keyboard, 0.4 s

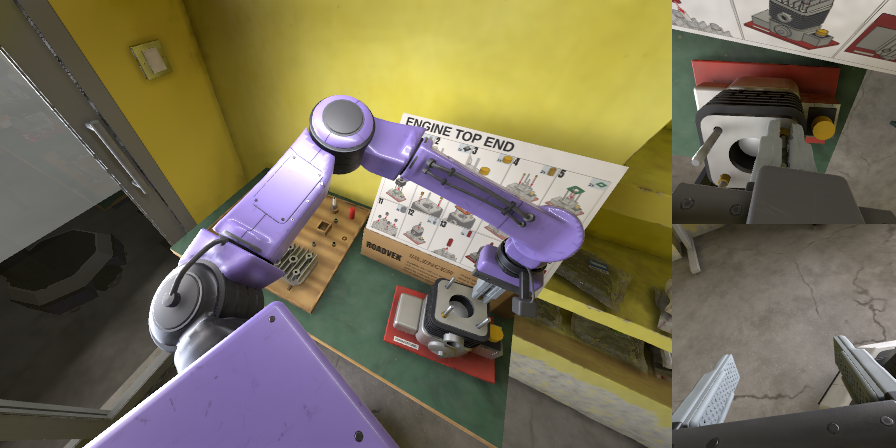R 83 1003 -390, -61 57 -55, -68 0 74, 94. L 310 496 226, 0 100 0, 88 0 -48, 10. Base. Head 48 50. Camera 1489, 0 77 64, 100 0 0

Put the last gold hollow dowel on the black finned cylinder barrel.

L> f1 z11
